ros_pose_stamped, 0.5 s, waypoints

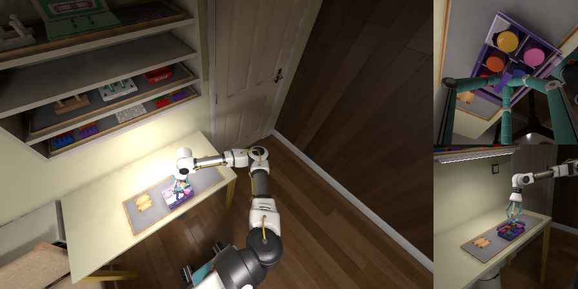R 537 -66 93, -5 35 -93, -100 -3 4, 7, tips 0 -15 198, 5 5 197, -5 5 197. Camera 50 -48 1112, 51 -32 -80, -54 -84 0
pose: {position: {x: 0.5368, y: -0.0657, z: 0.0931}, orientation: {x: -0.702, y: 0.689, z: 0.145, w: 0.111}}
gripper: {position: 0.0065}
thumb: {thumb_x: 0.0000, thumb_y: -0.0153, thumb_z: 0.1980}
index: {index_x: 0.0054, index_y: 0.0046, index_z: 0.1966}
middle: {middle_x: -0.0048, middle_y: 0.0046, middle_z: 0.1965}

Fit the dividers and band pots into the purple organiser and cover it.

pose: {position: {x: 0.5367, y: -0.0653, z: 0.0811}, orientation: {x: -0.704, y: 0.686, z: 0.150, w: 0.109}}
gripper: {position: 0.0378}
thumb: {thumb_x: 0.0000, thumb_y: 0.0201, thumb_z: 0.1820}
index: {index_x: -0.0146, index_y: -0.0225, index_z: 0.1816}
middle: {middle_x: 0.0132, middle_y: -0.0246, middle_z: 0.1815}
